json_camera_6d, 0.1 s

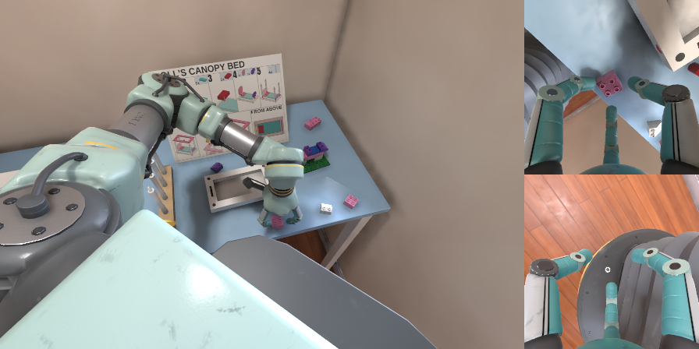R 133 853 657, -40 80 45, -68 -58 44, 60, tips 0 -38 147, 33 19 147, -33 19 147. L 45 118 698, 0 59 81, -10 -81 58, 50, tips 0 33 146, 28 -17 147, -28 -16 147. Base. Head 34 54. Camera 1459, 0 -59 -81
{"right": {"position": [0.133, 0.853, 0.657], "rotation": [-0.615, 0.134, -0.777, -0.682, -0.585, 0.439], "gripper": 0.060, "thumb": [0.000, -0.038, 0.147], "index": [0.033, 0.019, 0.147], "middle": [-0.033, 0.019, 0.147]}, "left": {"position": [0.045, 0.118, 0.698], "rotation": [-0.995, 0.084, -0.062, -0.104, -0.806, 0.583], "gripper": 0.050, "thumb": [0.000, 0.033, 0.146], "index": [0.028, -0.017, 0.147], "middle": [-0.028, -0.016, 0.147]}, "base": [0.000, 0.000, 0.000], "head": [0.593, 0.940]}

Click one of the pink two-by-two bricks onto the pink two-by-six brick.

{"right": {"position": [0.133, 0.852, 0.657], "rotation": [-0.616, 0.135, -0.776, -0.682, -0.585, 0.439], "gripper": 0.060, "thumb": [0.000, -0.038, 0.147], "index": [0.033, 0.019, 0.147], "middle": [-0.033, 0.019, 0.147]}, "left": {"position": [0.045, 0.131, 0.715], "rotation": [-0.995, 0.084, -0.061, -0.104, -0.806, 0.582], "gripper": 0.050, "thumb": [0.000, 0.033, 0.146], "index": [0.028, -0.017, 0.147], "middle": [-0.028, -0.016, 0.146]}, "base": [0.000, 0.000, 0.000], "head": [0.593, 0.940]}
